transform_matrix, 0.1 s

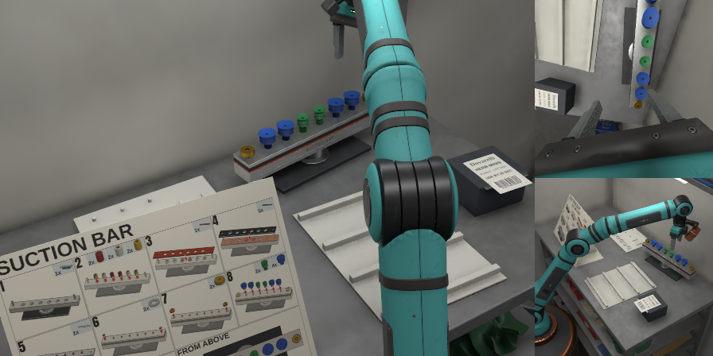R 707 -534 251, 1 0 -100, 98 21 1, 80. Base. Camera -123 393 849, 63 -51 -59, -65 -76 -4
matrix: -0.213 0.977 0.013 0.707 0.977 0.213 0.000 -0.534 -0.003 0.012 -1.000 0.251; gripper: 0.080
base: 0.000 0.000 0.000

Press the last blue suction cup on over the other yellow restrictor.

done
